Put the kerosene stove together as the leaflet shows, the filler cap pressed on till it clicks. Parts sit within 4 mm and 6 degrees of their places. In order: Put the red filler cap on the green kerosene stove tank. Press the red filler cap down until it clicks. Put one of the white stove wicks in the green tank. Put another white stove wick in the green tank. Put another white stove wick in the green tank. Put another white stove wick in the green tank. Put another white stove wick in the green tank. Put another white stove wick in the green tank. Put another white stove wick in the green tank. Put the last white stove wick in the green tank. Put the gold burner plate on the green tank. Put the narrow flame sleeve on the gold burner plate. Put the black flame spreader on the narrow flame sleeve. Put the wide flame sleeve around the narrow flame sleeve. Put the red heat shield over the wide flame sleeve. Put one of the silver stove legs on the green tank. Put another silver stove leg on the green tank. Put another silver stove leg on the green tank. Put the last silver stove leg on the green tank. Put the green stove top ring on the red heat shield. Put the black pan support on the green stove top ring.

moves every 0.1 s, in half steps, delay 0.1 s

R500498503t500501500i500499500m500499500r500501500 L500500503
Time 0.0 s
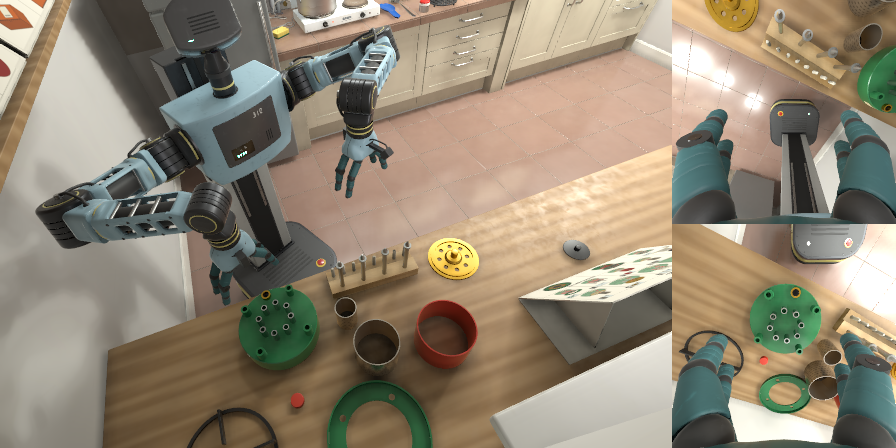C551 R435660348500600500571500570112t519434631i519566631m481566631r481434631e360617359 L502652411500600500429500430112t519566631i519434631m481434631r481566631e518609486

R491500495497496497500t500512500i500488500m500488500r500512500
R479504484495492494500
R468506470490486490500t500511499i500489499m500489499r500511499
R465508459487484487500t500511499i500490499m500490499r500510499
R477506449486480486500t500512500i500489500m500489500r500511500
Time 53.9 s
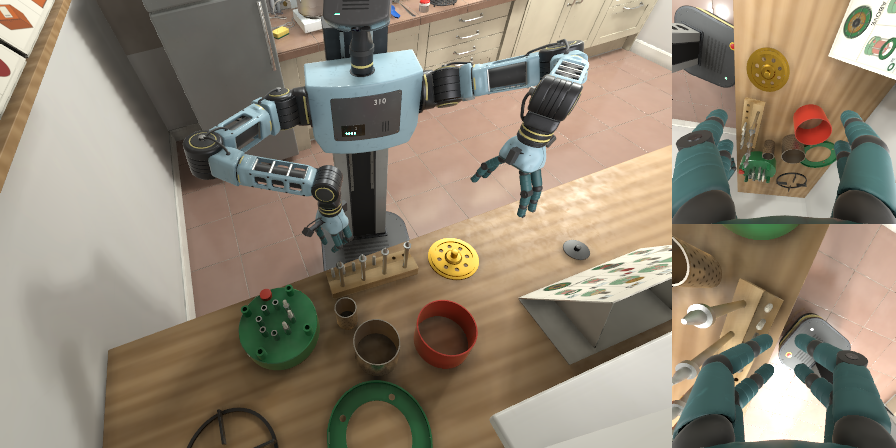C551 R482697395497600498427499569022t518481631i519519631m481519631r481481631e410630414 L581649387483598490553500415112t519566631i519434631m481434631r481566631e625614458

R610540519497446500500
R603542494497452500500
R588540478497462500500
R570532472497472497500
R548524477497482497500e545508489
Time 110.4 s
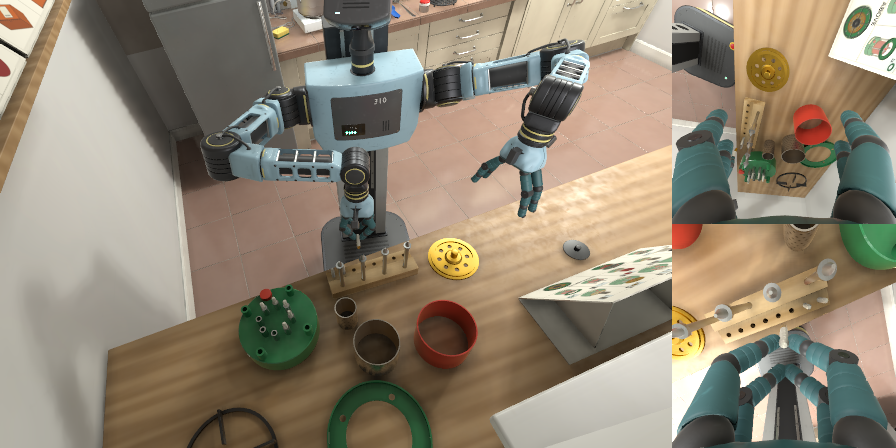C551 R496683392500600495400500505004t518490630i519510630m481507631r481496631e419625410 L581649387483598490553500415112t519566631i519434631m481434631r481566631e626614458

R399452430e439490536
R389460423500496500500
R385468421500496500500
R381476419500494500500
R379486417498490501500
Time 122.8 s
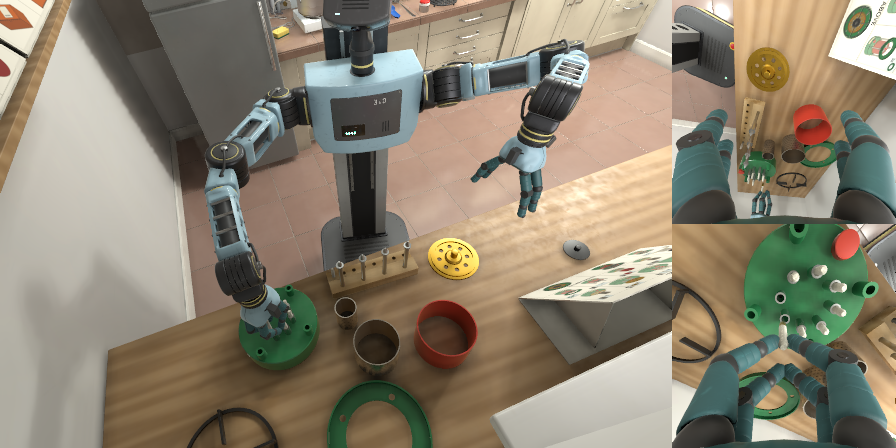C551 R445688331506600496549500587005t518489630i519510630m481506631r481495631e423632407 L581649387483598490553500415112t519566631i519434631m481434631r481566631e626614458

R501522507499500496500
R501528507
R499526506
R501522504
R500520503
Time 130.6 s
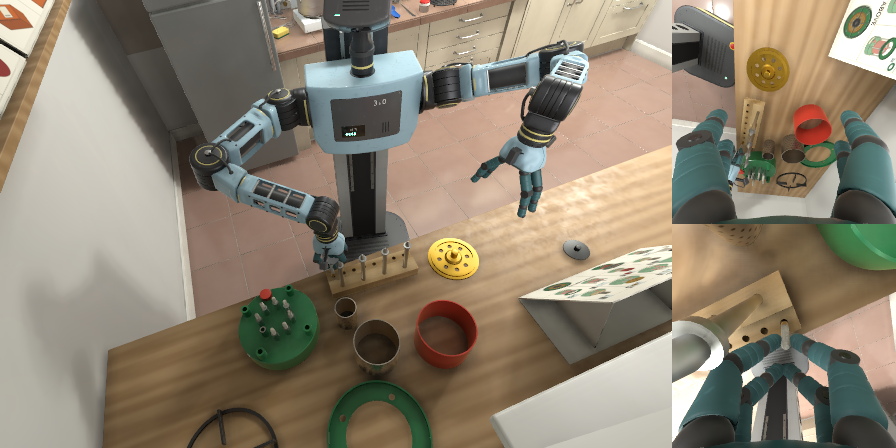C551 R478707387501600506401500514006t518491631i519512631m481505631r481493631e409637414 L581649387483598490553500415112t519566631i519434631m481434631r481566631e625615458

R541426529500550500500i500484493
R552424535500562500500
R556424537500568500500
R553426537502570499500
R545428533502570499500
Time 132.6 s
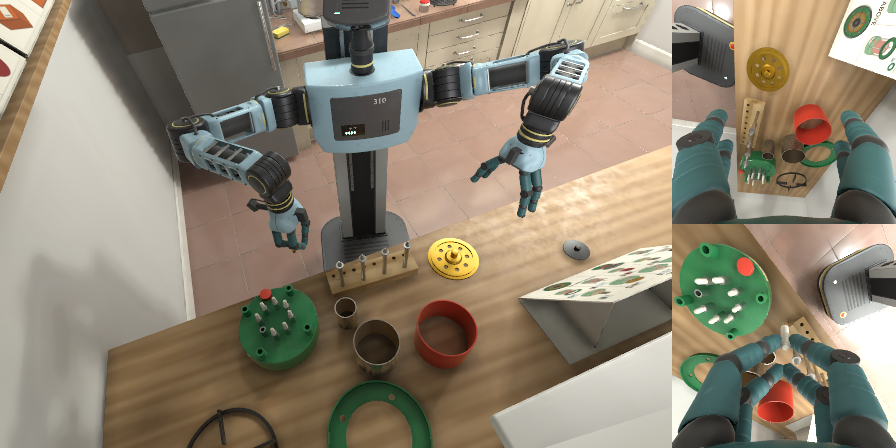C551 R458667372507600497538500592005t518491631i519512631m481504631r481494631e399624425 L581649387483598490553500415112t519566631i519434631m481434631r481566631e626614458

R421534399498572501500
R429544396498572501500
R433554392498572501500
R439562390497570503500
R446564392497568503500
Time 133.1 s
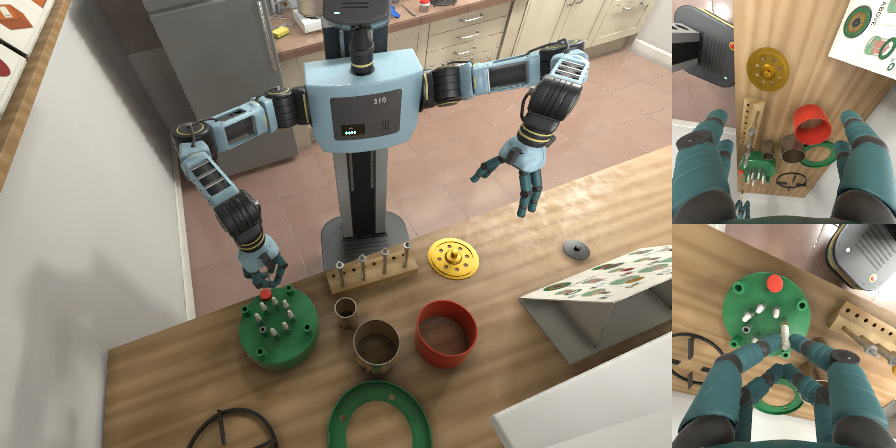C551 R442676349505600495580499560005t518491631i519512631m481504631r481494631e403627420 L581649387483598489553500415112t519566631i519434631m481434631r481566631e626614458

R455564400497562503500
R465556415497552503500
R474546433497540503500
R482532455497526503500
R491518476
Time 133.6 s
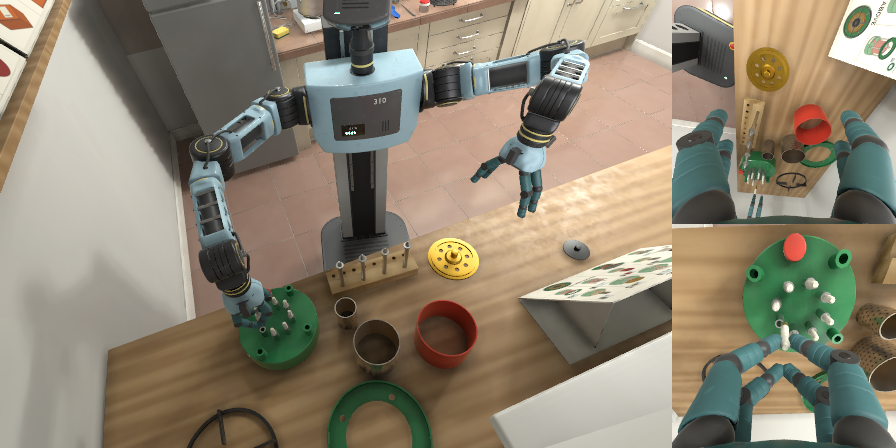C551 R435686334503600494595499531005t518491631i519512631m481504631r481494631e413630412 L581649387483598490553500415112t519566631i519434631m481434631r481566631e626614458

R497508490496506501500
hold
hold
R500500503
hold
R500500503
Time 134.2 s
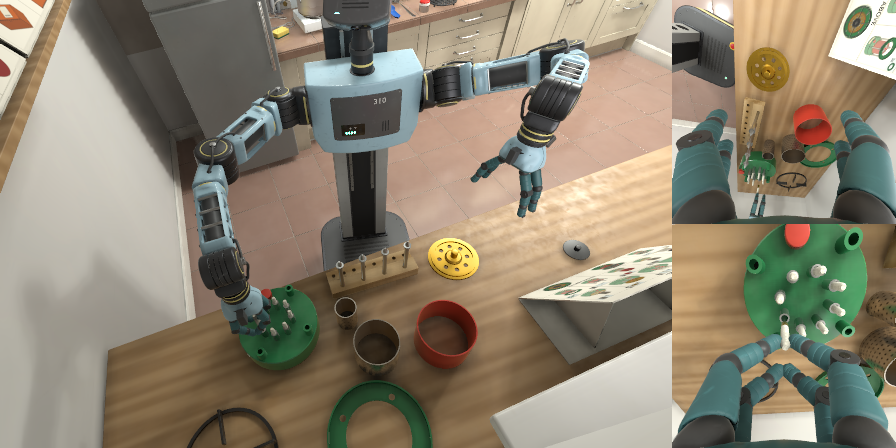C551 R435688331502600492596500527005t518491631i519512631m481504631r481494631e416632410 L581649387483598490553500415112t519566631i519434631m481434631r481566631e626614458

R500508503
R500518503502500499500
R500524503
R500524503
R500522503502500499500
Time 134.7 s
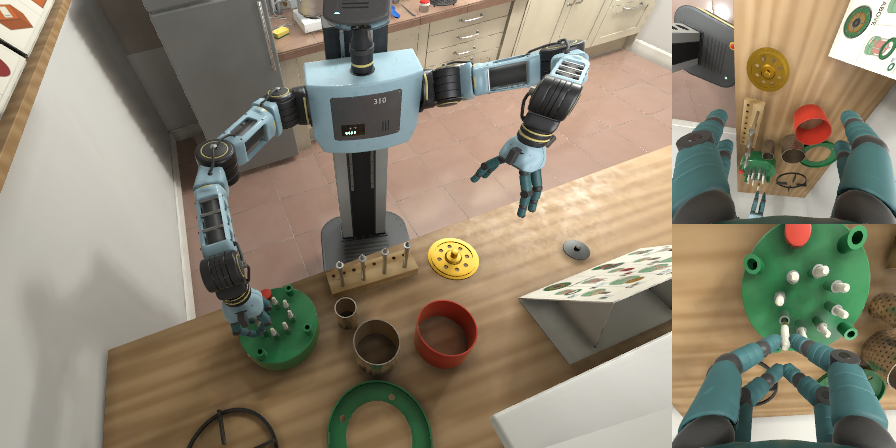C551 R435691331502600493596499527005t518491631i519512631m481504631r481494631e416633410 L581649387483598490553500415112t519566631i519434631m481434631r481566631e626614458

R500520503
R500518503
R500520503
R498528501
R498536501
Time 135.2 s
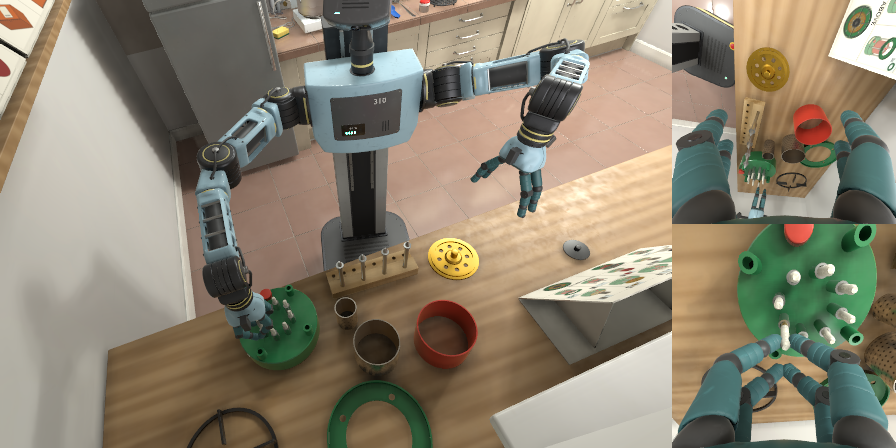C551 R435695331503600494596499527005t518491631i519512631m481504631r481494631e416634410 L581649387483598490553500415112t519566631i519434631m481434631r481566631e626614458

R500538503
R500534503
R500524503
hold
hold
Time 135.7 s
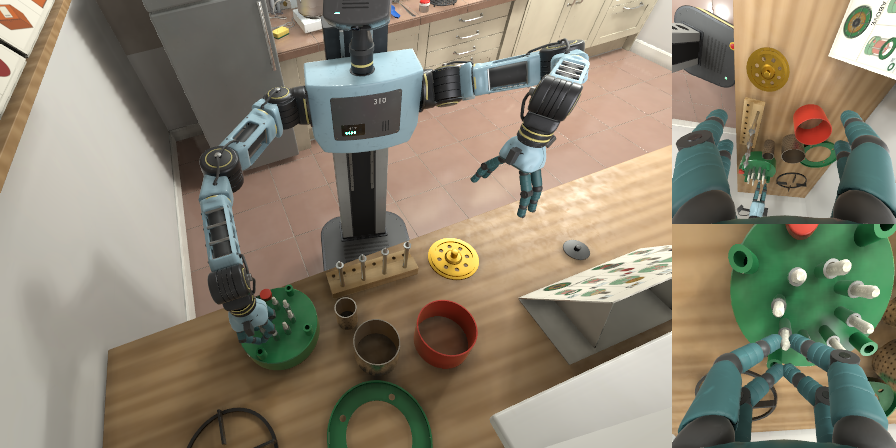C551 R434702331503600494596499527005t518491631i519512631m481504631r481494631e417637409 L581649387483598490553500415112t519566631i519434631m481434631r481566631e626614458

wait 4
R501498504
hold
hold
hold
Rt500507497i500489495m500487494r500513494
Rt500503499i500496499m500496498r500504498
Rt500499500i500501500m500501500r500499500
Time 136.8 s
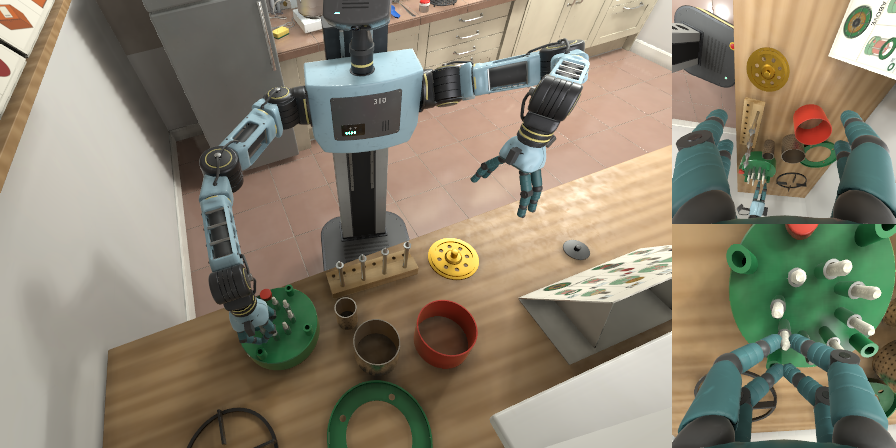C551 R435702331503600494596499527005t518491631i519512631m481505631r481493631e417638410 L581649387483598490553500415112t519566631i519434631m481434631r481566631e626614458

Rt500497500i500503500m500503500r500497500
Rt500495500i500505500m500505500r500495500
Rt500491500i500508500m500511500r500491500
Rt500495500i500505500
Ri500499500
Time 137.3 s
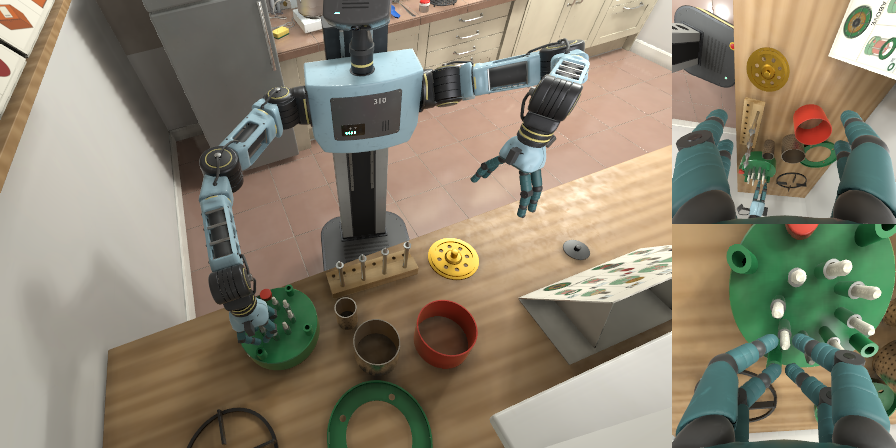C551 R435702331503600494596499527019t518483631i519519631m481513632r481486631e417638410 L581649387483598490553500415112t519566631i519434631m481434631r481566631e626614458

R500496503i500498500
R500480503
R500462503
R504444505497498500500
R515436509497494500500t500494500i500506500m500506499r500494499
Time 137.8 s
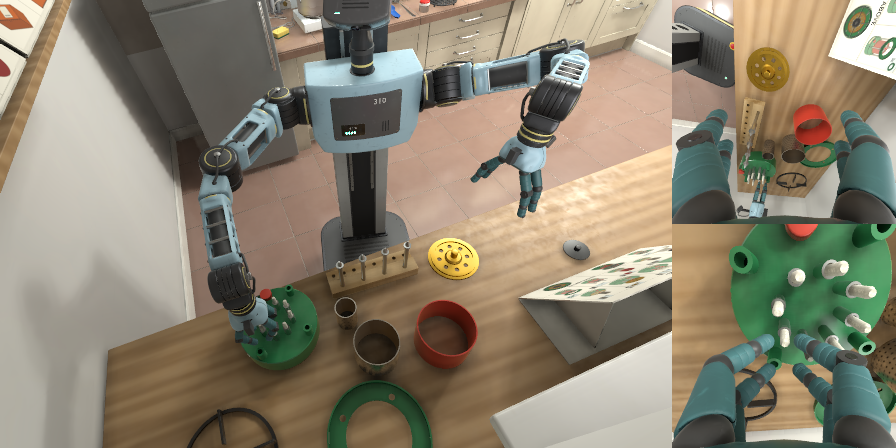C551 R435700331503600494596499527019t518483631i519518631m481517632r481483631e416637410 L581649387483598490553500415112t519566631i519434631m481434631r481566631e626614458

R537434517493486498500t500491500i500508500m500509499r500491499
R561438528489476496500r500492500e475468517
R588446539481466492500
R610456550478458489500t500499500m500502500
R625464556477454488500
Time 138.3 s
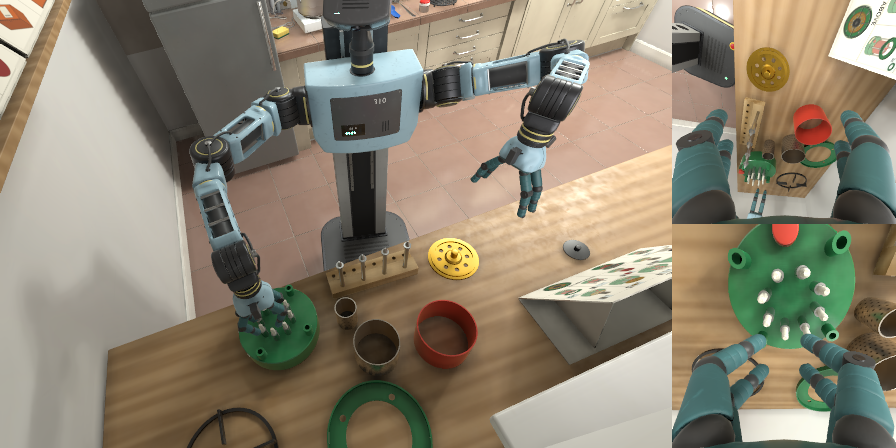C551 R443688334505599488593500537035t518474631i519525631m481525631r481474631e412631413 L581649387483598490553500415112t519566631i519434631m481434631r481566631e626614458

R632472558479454486500
R635476558480456485500
R636480557483460485500
R636480557486466486500
R636482557490470488500e529490482
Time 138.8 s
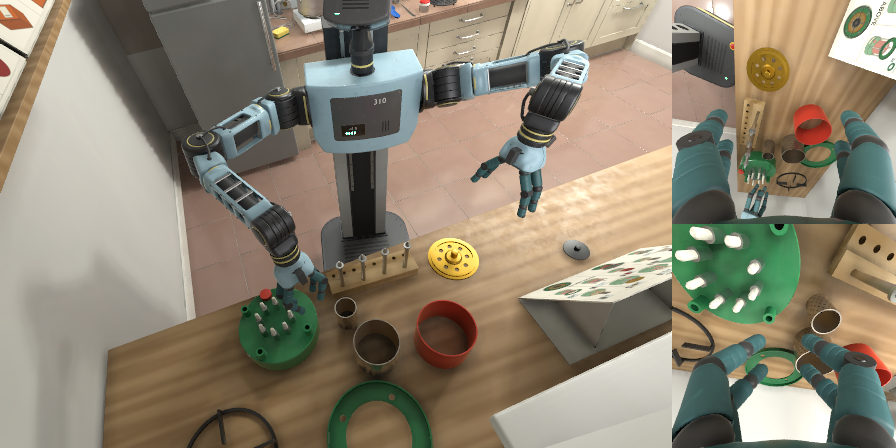C551 R468682344518596477578500562036t518474631i519526631m481526631r481474631e408629416 L581649387483598490553500415112t519566631i519434631m481434631r481566631e626614458

R636482557491474489500
R638484556492478491500
R638486556492482491500
R636488557495484491500
R635496558495484491500
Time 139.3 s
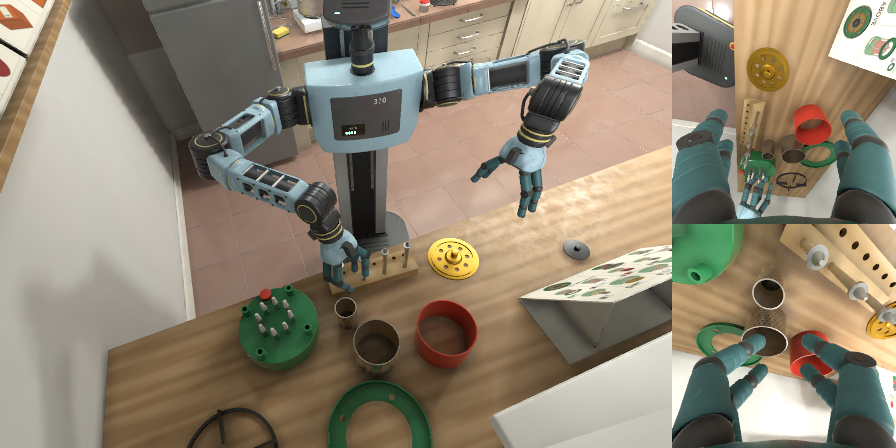C551 R495679355528592474566500575036t518474631i519526631m481526631r481474631e415627411 L581649387483598490553500415112t519566631i519434631m481434631r481566631e626614458

R633506563494482489500
R628520564494478489500
R627530565493476488500e569510478
R622540566492474486500
R619548568492474486500
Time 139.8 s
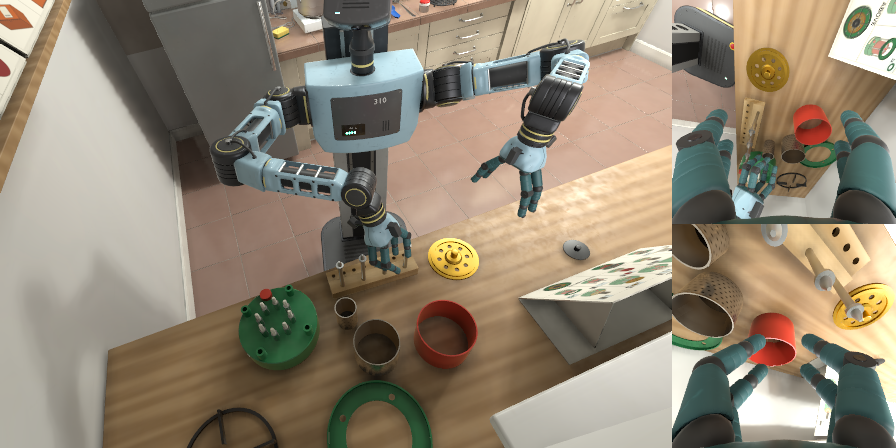C551 R522680366537590475556500583036t518474631i519526631m481526631r481474631e429628405 L581649387483598490553500415112t519566631i519434631m481434631r481566631e626614458

R615554569492472483500
R612560569492472483500
R609566569493470482500
R606570568493470482500
R604574568493468482500
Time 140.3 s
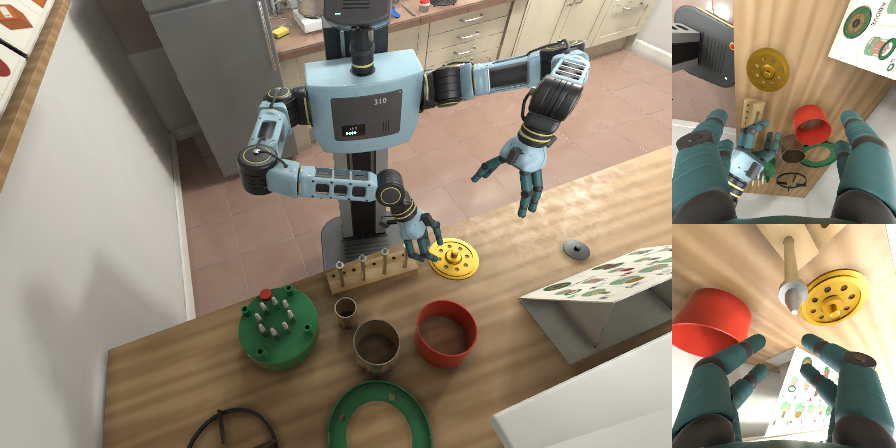C551 R548692380551584479538500592036t518474631i519526631m481526631r481474631e446636402 L581649387483598490553500415112t519566631i519434631m481434631r481566631e626614458

R598576567493470482500e568558504
R589574562495470481500e563556508
R578566555496474483500
R561554543497478487500
R545542533497484490500
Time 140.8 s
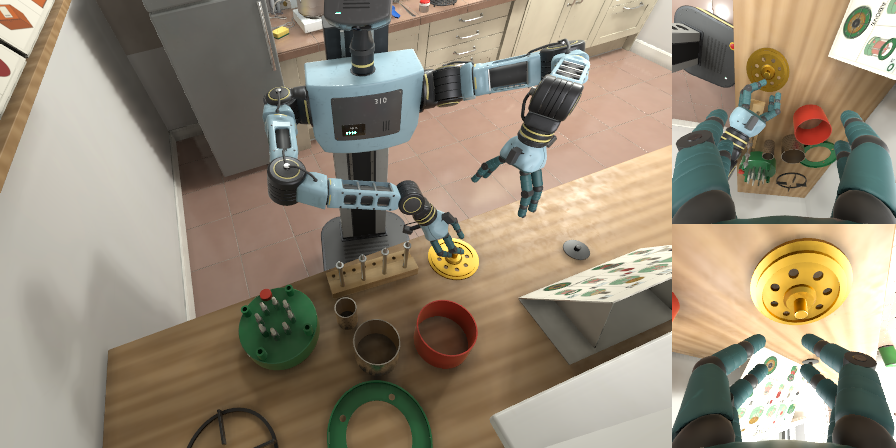C551 R567706393563577488519499598036t518474631i519526631m481526631r481474631e458646403 L581649387483598490553500415112t519566631i519434631m481434631r481566631e626614458

R526526520
R512514511
hold
hold
hold
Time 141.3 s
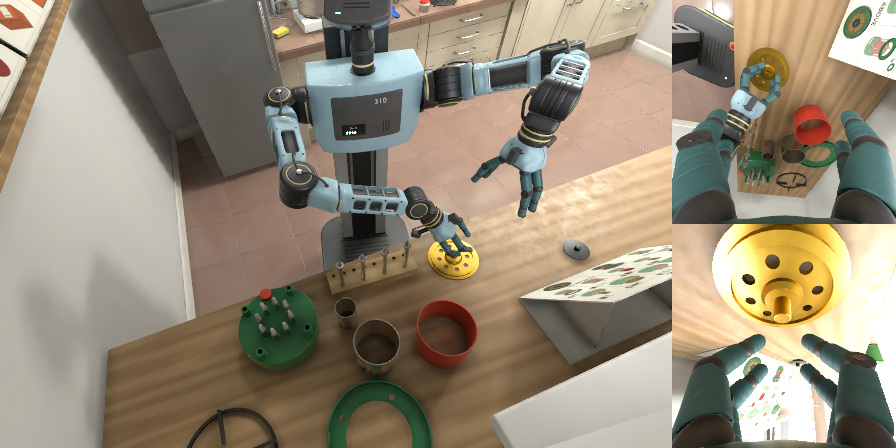C551 R571711396566575491514500599036t518474631i519526631m481526631r481474631e461649404 L581649387483598490553500415112t519566631i519434631m481434631r481566631e626614458

hold
hold
hold
R496498501
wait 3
R498500501
hold
R498502501
R498518501
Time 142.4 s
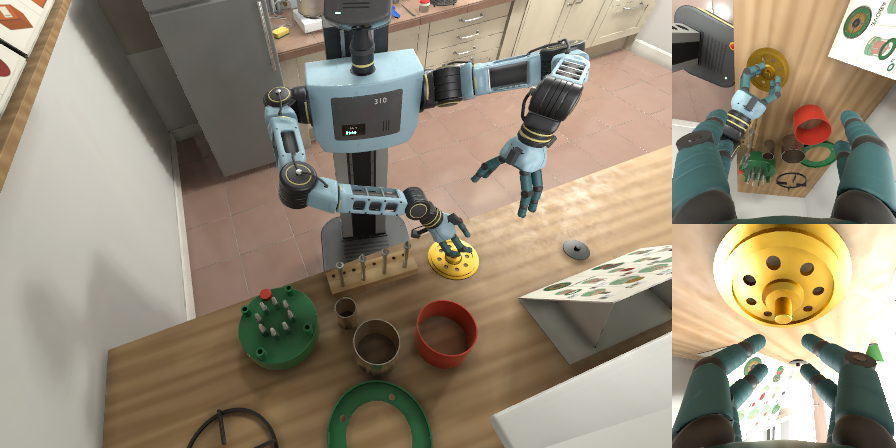C551 R571711396566575491514500599036t518474631i519526631m481526631r481474631e461649404 L581649387483598490553500415112t519566631i519434631m481434631r481566631e626614458

R498536501499500498500
R498546501
R498546501t500505500i500495500m500496500r500505500
R498532501
R498518501t500505500i500495500m500496500r500505500
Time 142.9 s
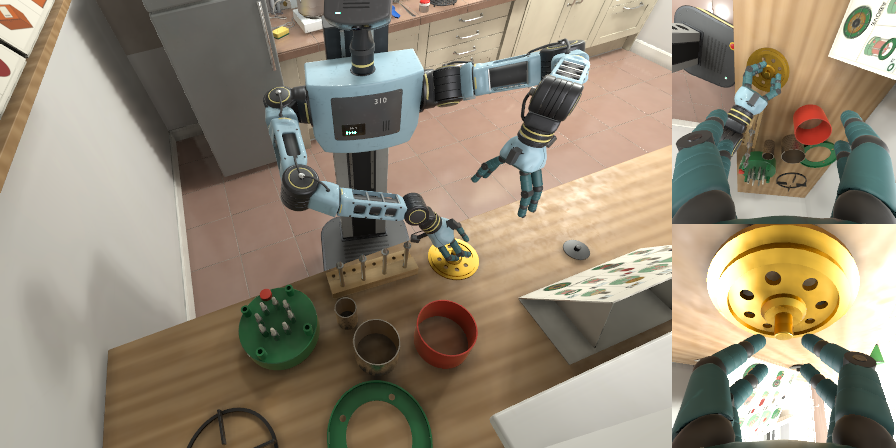C551 R571718396566574491514500599031t518476631i519524631m481524631r481476631e462654406 L581649387483598490553500415112t519566631i519434631m481434631r481566631e626614458

Rt500505500i500495500m500496500r500505500
R496502501t500505500i500495500m500496500r500505500
Rt500505500i500495500m500496500r500505500
Rt500505500i500495500m500496500r500505500
Rt501500500i500499500m500496500r500505500
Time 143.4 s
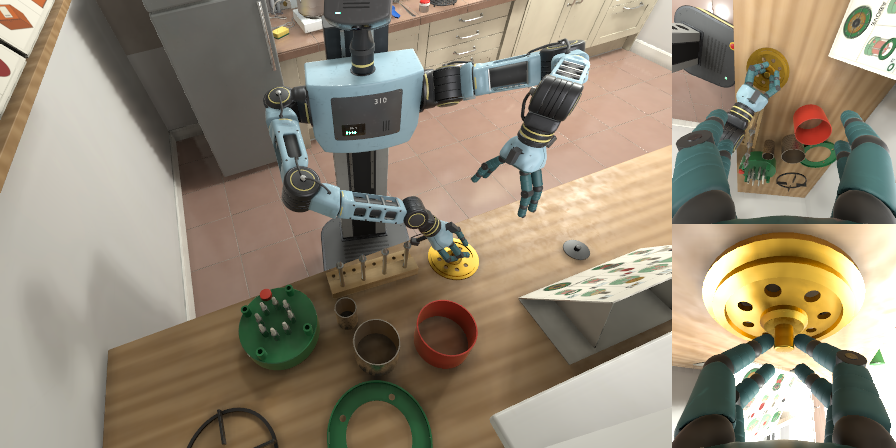C551 R571720396566574491514500599018t518483631i519517631m481519631r481482631e462655406 L581649387483598490553500415112t519566631i519434631m481434631r481566631e626614458

Rt500499500m500496501r500505500
Rm500496501r500505500
Rm500495500r500505500
Rm500494500r500505500
Rm500494500r500505500
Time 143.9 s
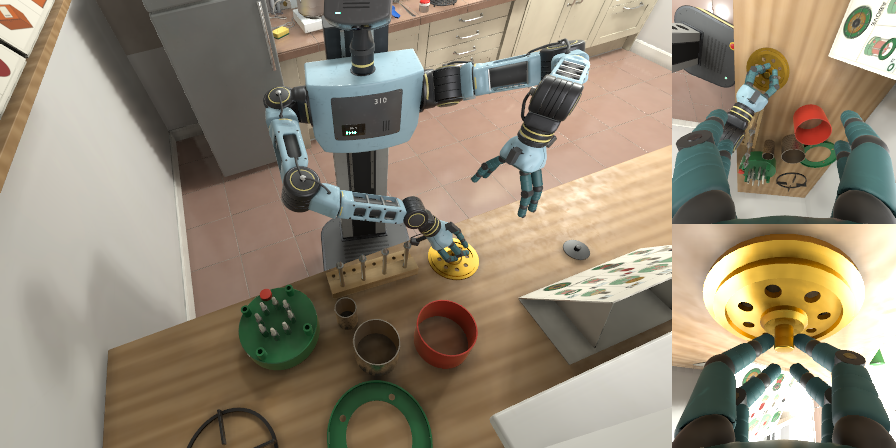C551 R571720396566574491514500599019t519483631i519517631m481513631r481490631e462655406 L581649387483598490553500415112t519566631i519434631m481434631r481566631e626614458

Rm500495500r500505500
Rm500494500
R498488501t500509497i500486495m500488494r500511494
R498472501t500517493i500474488m500477486r500523486
R496446501500502500500t500523488i500466480m500469477r500531477e492468491
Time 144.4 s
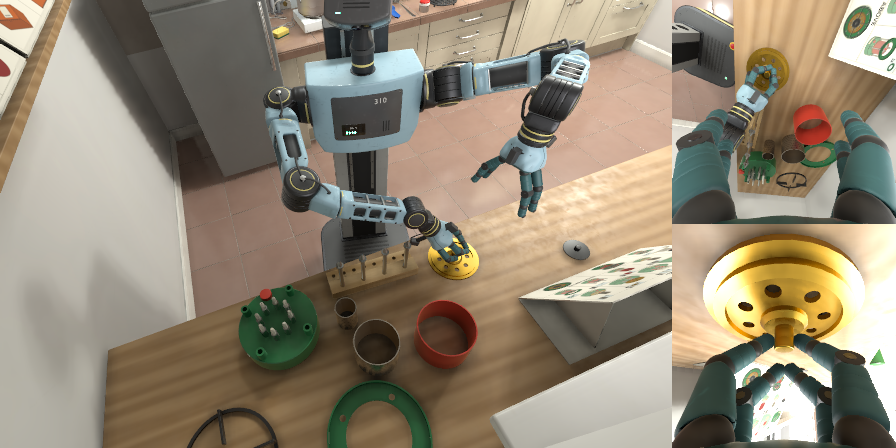C551 R571719395566574491514500599015t519485631i519515631m481506631r481495631e462654406 L581649387483598490553500415112t519566631i519434631m481434631r481566631e626614458

R490422500500504500500t500522489e487454487
R480398498500506500500i500467480e477442485
R468380492500510500500r500530478e465434485
R457370488500514500500e456432487
R450370486500516500500e447432489
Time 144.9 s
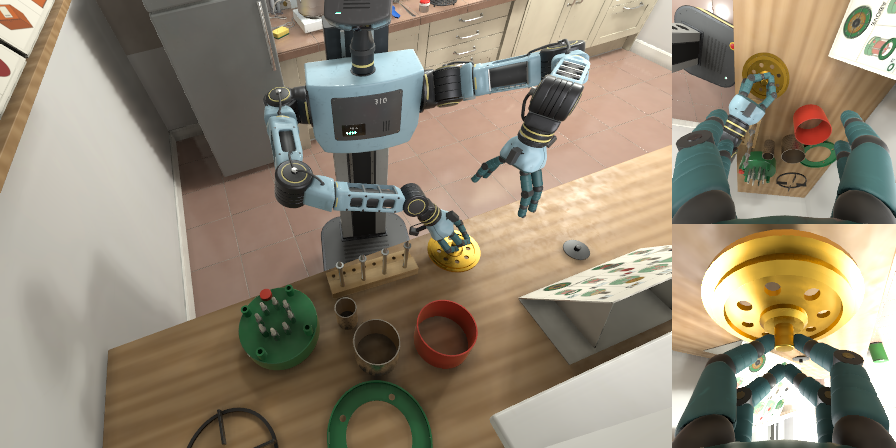C551 R569705395566574488517500599013t519486630i519515631m481505630r481496630e458646403 L581649387483598490553500415112t519566631i519434631m481434631r481566631e626614458

R443378484500518500500e442434495
R435388480500518500500
R422404473500518500500
R404416464500518500500
R388432457500518500500
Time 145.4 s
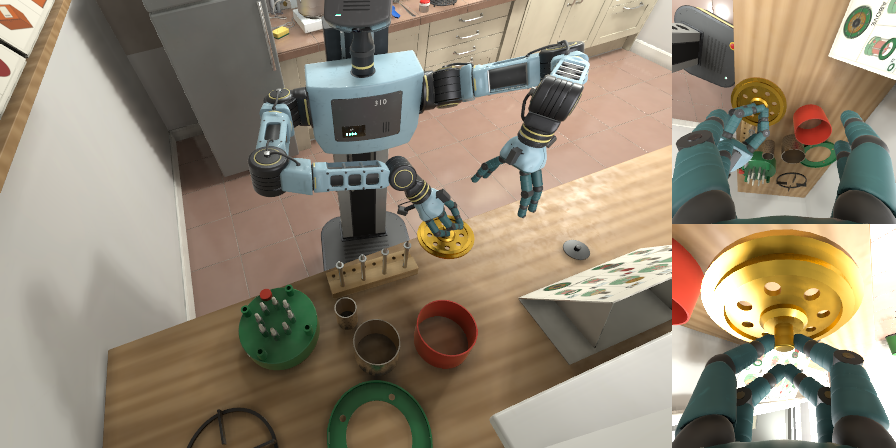C551 R558682391564574480529501596013t519486630i519515631m481505630r481496630e446634402 L581649387483598490553500415112t519566631i519434631m481434631r481566631e625615458

R377446450502516499500e391480521
R371460445501516502500e385486529
R367470443501514502500e388492536
R364480443501514502500e393502543
R363488441500512500500e394510550
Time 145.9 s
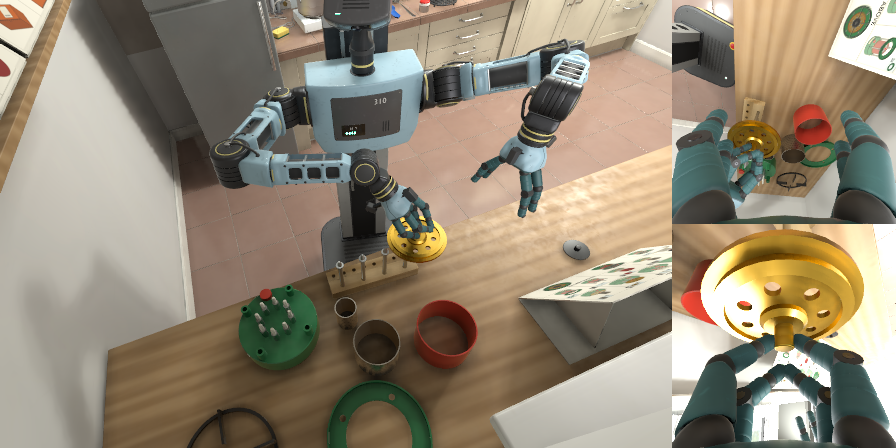C551 R532671379562574473540500592013t519486630i519515631m481505630r481496630e421629408 L581649387483598490553500415112t519566631i519434631m481434631r481566631e626614458

R363494441500512500500e400510555
R363500441500512500500
R363504441501512502500
R364506440501512502500
R364508440501512502500
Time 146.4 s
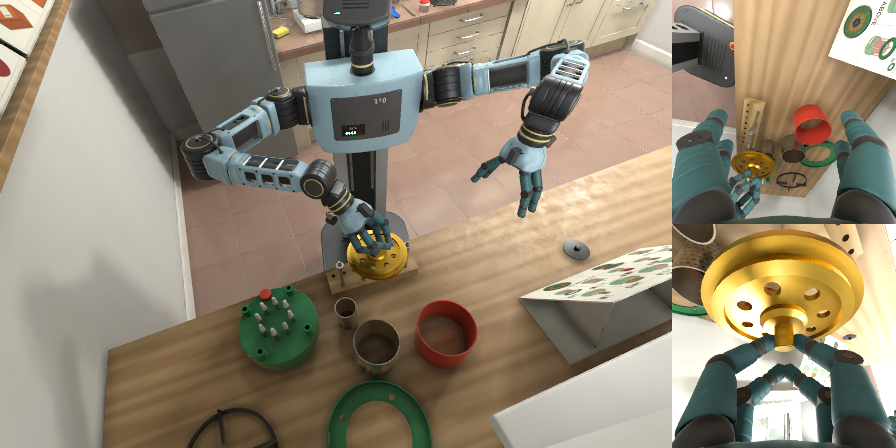C551 R508670369560574469546500589013t519486630i519515631m481505630r481496630e405631417 L581649387483598490553500415112t519566631i519434631m481434631r481566631e626614458

R364510443500514500500
R364514443498514501500
R365518444498516501500
R365522444498518501500
R366524446500522500500
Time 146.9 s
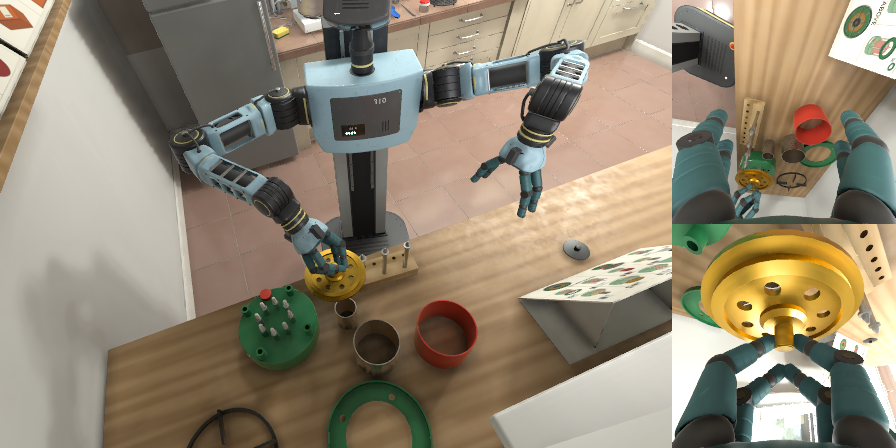C551 R479673356556574463555500584013t519486630i519515631m481505630r481496630e392636430 L581649387483598490553500415112t519566631i519434631m481434631r481566631e626614458

R368530447501524502500
R370536451501528502500e478506530
R378542457501530502500e483506527
R391546464498532501500e485504523
R411544472498530501500
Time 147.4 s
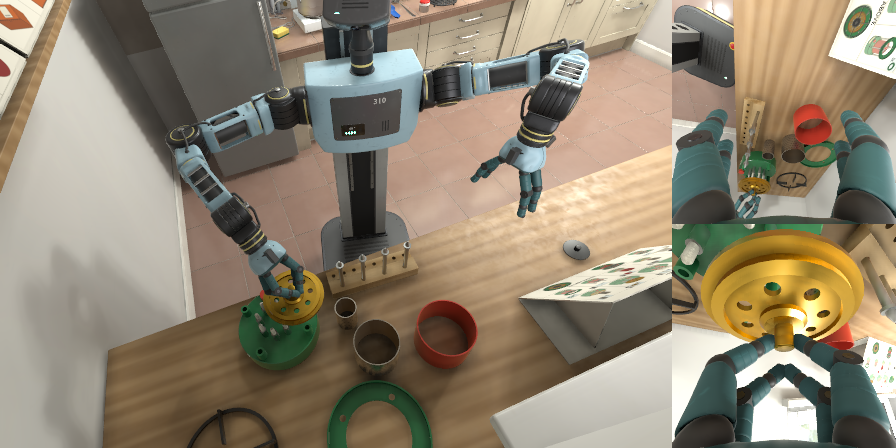C551 R456679346550574456567499574013t519486630i519515631m481505630r481496630e389638436 L580649387483598490553500415112t519566631i519434631m481434631r481566631e626614458

R434538482498526501500
R456528490500520500500
R476516496
hold
hold
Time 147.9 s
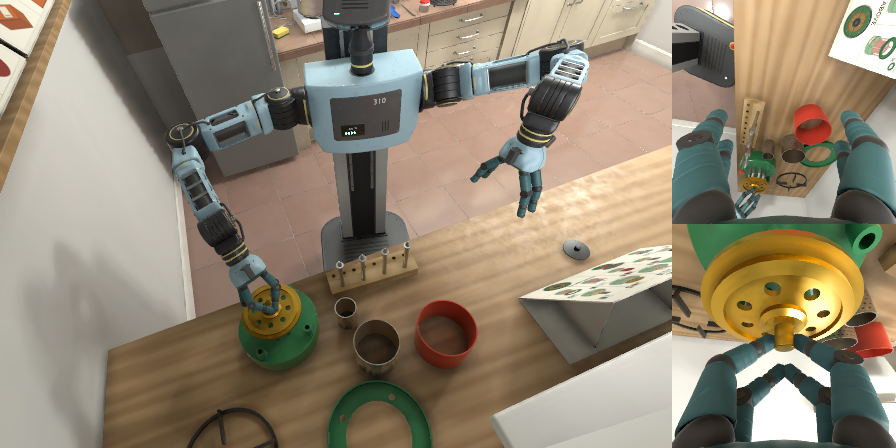C551 R442687341542574448578499562013t519486630i519515631m481505630r481496630e387639440 L580649387483598490553500415112t519566631i519434631m481434631r481566631e626614458

hold
hold
hold
Rt500520490i500466479
R503496503
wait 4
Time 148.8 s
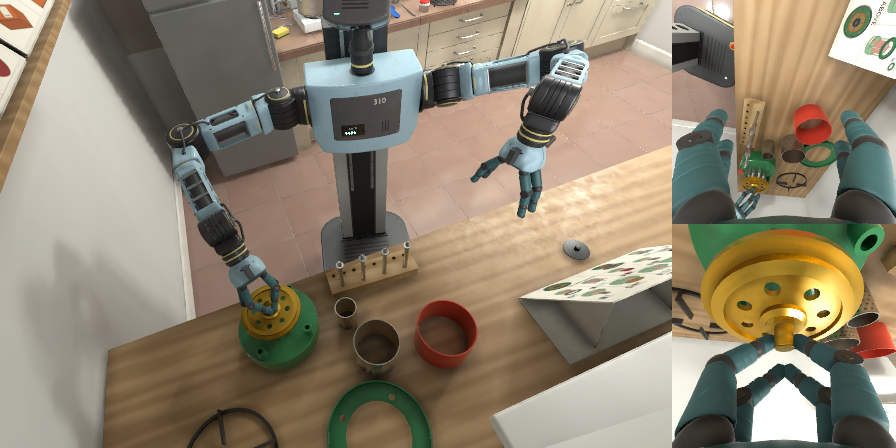C551 R442687341542574447579499562013t519486630i519515631m481505630r481496630e387639440 L580649387483598490553500415112t519566631i519434631m481434631r481566631e626614458

R503504500503500500500
R504510499506498501500
R503514500
R503516500
R501520502
R500526503
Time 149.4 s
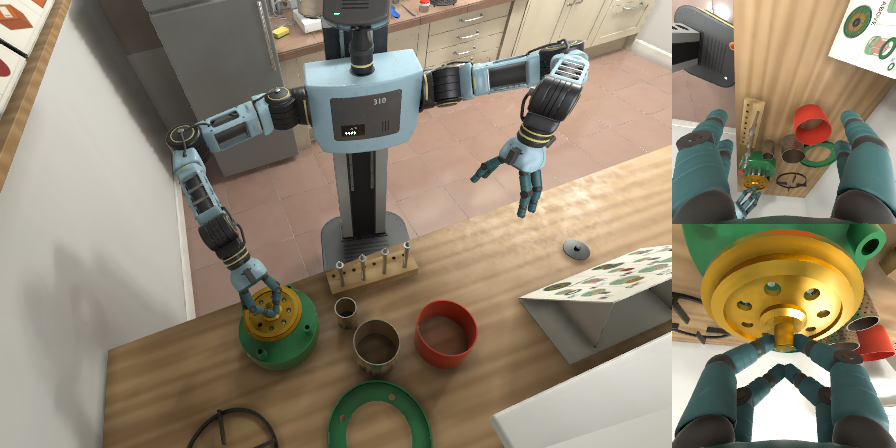C551 R443690341542575450578498562013t519486630i519515631m481505630r481496630e388639438 L580649387483598490553500415112t519566631i519434631m481434631r481566631e626614458

R500530503
R500532503
R500524503
hold
hold
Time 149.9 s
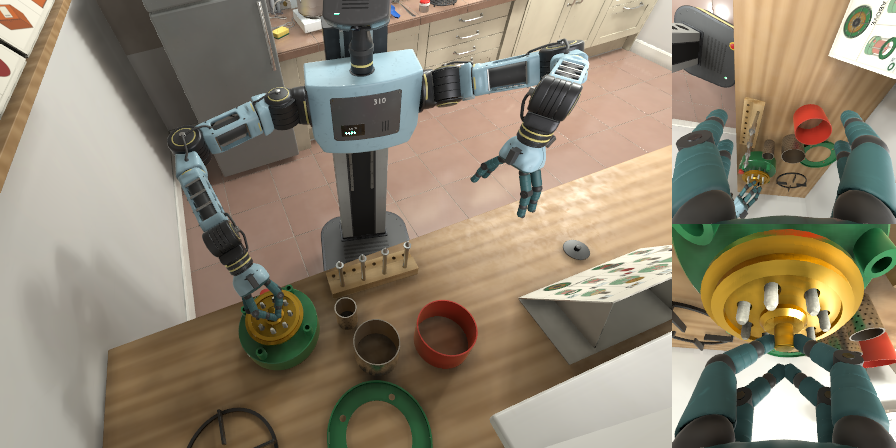C551 R443696341542575450578498562013t519486630i519515631m481505630r481496630e388641438 L580649387483598490553500415112t519566631i519434631m481434631r481566631e626614458

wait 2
Rt500511496i500481492m500484491r500517491
Rt500499500i500499500m500500501r500500501
Rt500498500i500502500m500502500r500498500
Rt500496500i500504500m500504500r500496500
Rt500491500i500509499m500514499r500486499
Rt500490501i500509500m500514500r500485500
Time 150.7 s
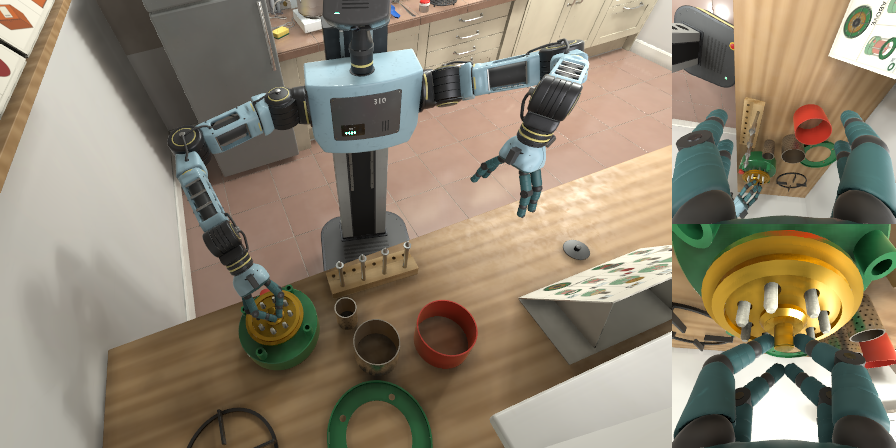C551 R443696341542575450578498562019t519483630i519518631m481508631r481493631e388641438 L581649387483598490553500415112t519566631i519434631m481434631r481566631e626614458

Rt500496501i500504500r500487500
Rt500501500
R501490502i500499500
R501474502i500499500m500501500
R501458502m500501500
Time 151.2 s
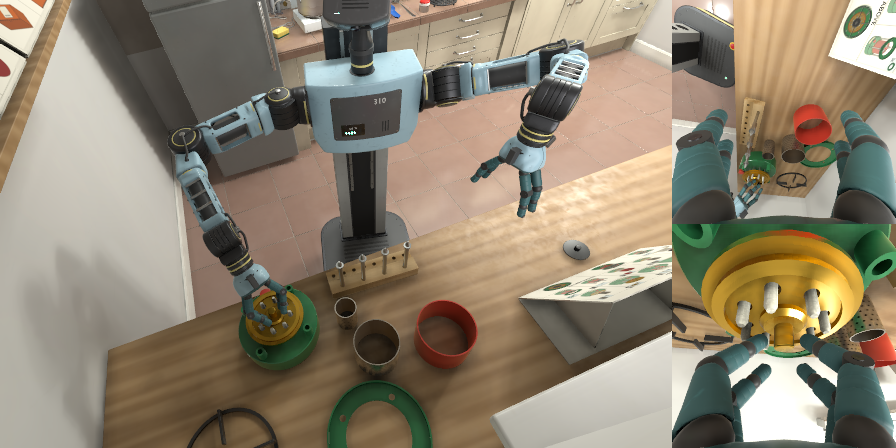C551 R443696341542575450578498562031t519476631i519524631m481522631r481477631e388641438 L580649387483598490553500415112t519566631i519434631m481434631r481566631e626614458

R504446502
R513446503505498503500t500488500i500512500m500513500r500488500
R525452503509498508500t500480500i500520500m500520500r500480500
R547462504517496515500
R569474506522492521500t500491500
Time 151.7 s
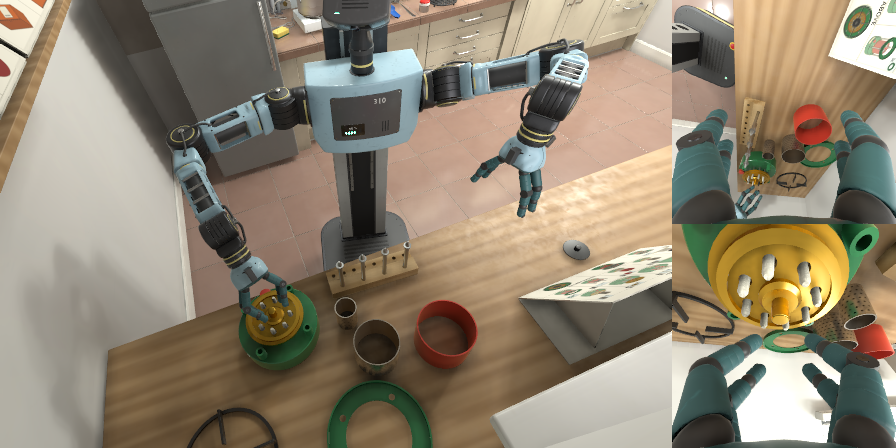C551 R445686341541578452578498563058t519462631i519536631m481536632r481464631e389638435 L580649387483598490553500415112t519566631i519434631m481434631r481566631e626614458

R586488508526490526500
R597500512527490527500e569476416
R601516516526492526500e574480420
R602530521522494524500m500501500e576486426
R603548525518494519500e575498434
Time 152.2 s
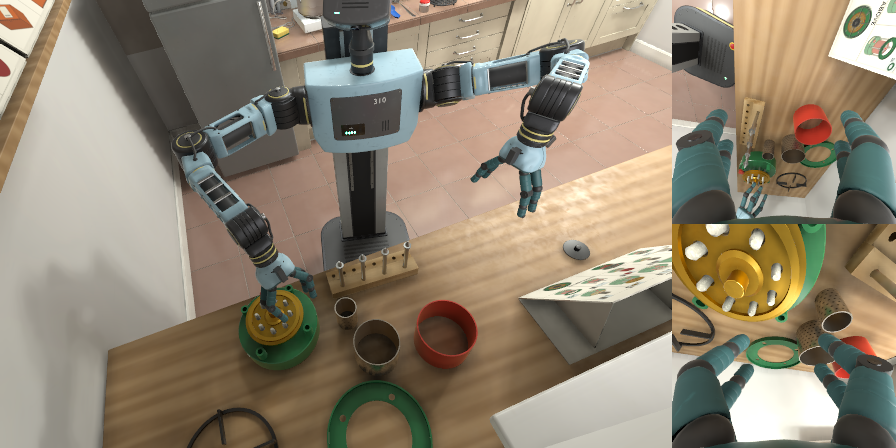C551 R462686343529590469574499567070t519457631i519543631m481542631r481457631e401634421 L581649387483598490553500415112t519566631i519434631m481434631r481566631e626614458

R601560526515494516500e574502443
R595568529514496514500e571508451
R584568527510496512500
R569558524508498509500
R550548521505498506500
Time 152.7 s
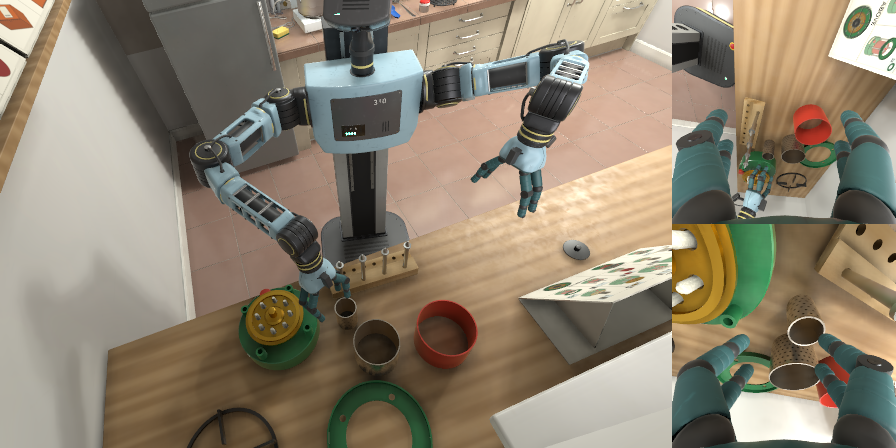C551 R479697347520595478572500569070t519457631i519543631m481543631r481457631e412635412 L581649387483598490553500415112t519566631i519434631m481434631r481566631e625614458

R533534515504498505500
R518518509
hold
R503502503
hold
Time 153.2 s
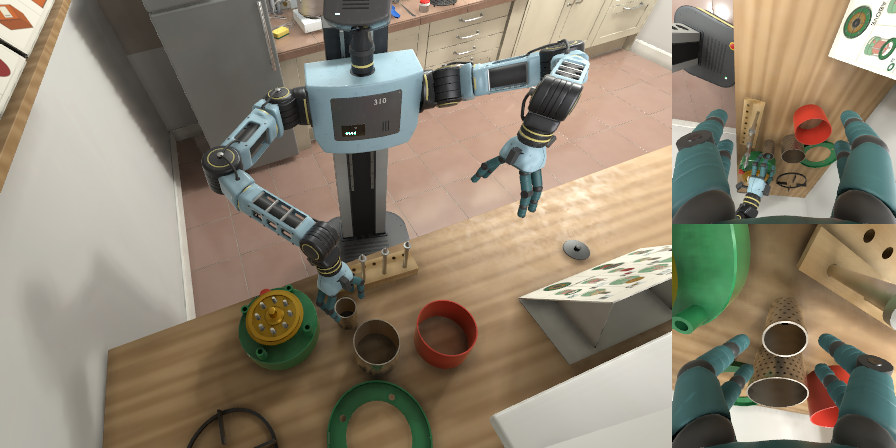C551 R486704350517597481571501570070t519457631i519543631m481543631r481457631e418637409 L581649387483598490553500415112t519566631i519434631m481434631r481566631e626614458

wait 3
R497500503
hold
hold
R498498501
hold
hold
R498512501500500497500
R500528503
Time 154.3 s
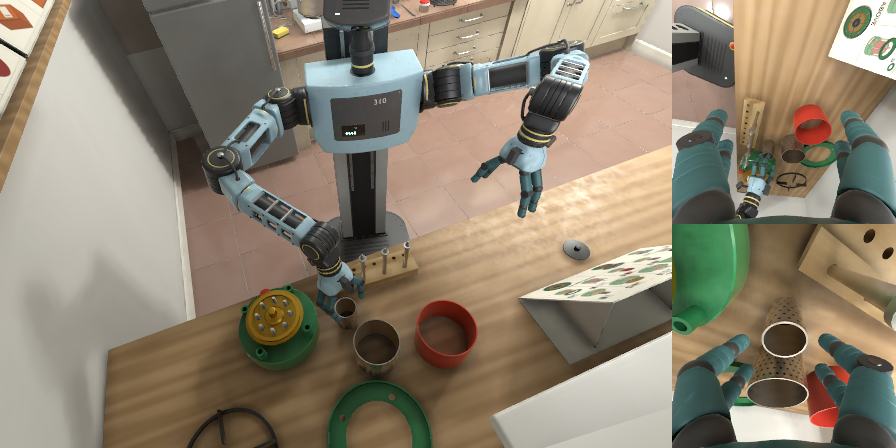C551 R486704350517597481571501570070t519457631i519543631m481543631r481457631e418637409 L581649387483598490553500415112t519566631i519434631m481434631r481566631e626614458

R500544503
R498550501
R498546501
R498538501t500505500i500495500m500495500r500505500
R500524503
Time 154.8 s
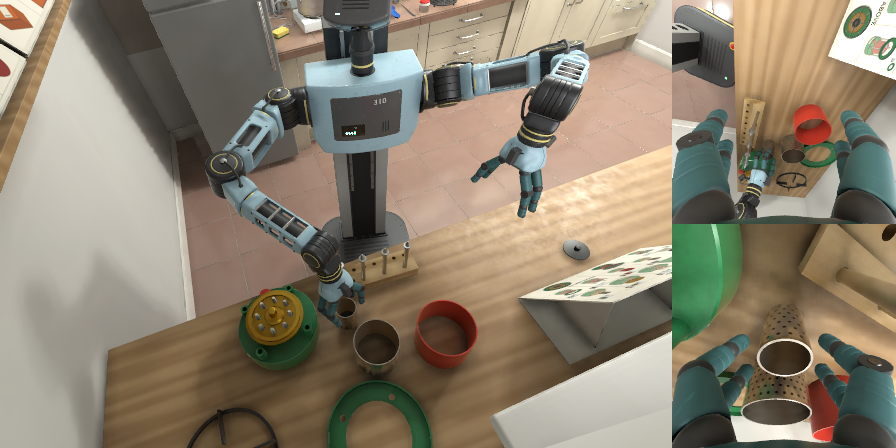C551 R486712350518597482571500570070t519457631i519543631m481543631r481457631e419641409 L581649387483598490553500415112t519566631i519434631m481434631r481566631e626614458

R500514503t500505500i500495500r500505500
Rt500505500i500495500m500495500r500505500
Rt500505500i500495500m500495500r500505500
Rt500505500i500495500m500495500r500505500
Rt500505500i500495500m500495500r500505500
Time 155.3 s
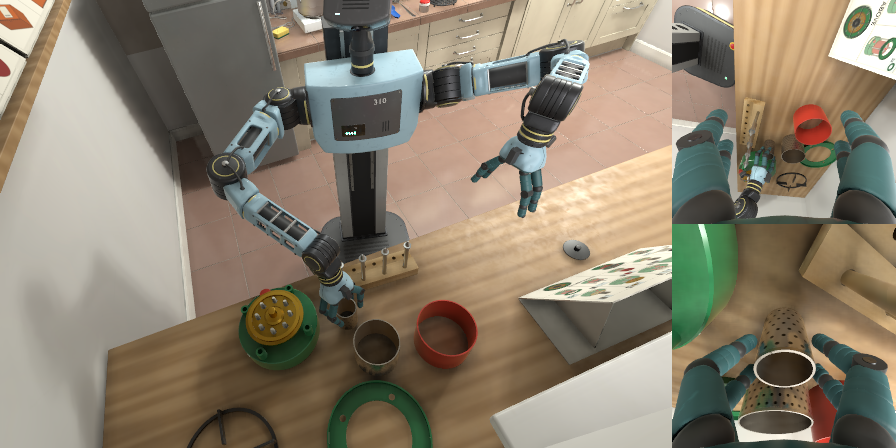C551 R486715350518597482571500570052t519467631i519535631m481535631r481466631e419642408 L581649387483598490553500415112t519566631i519434631m481434631r481566631e626614458

Rt500505500i500495500m500495500r500505500
Rt500505500i500495500m500495500r500505500
Rt500500499i500499500m500495500r500505500
Rt500501500m500499500r500501500
Rt500507499i500490498m500491498r500509498
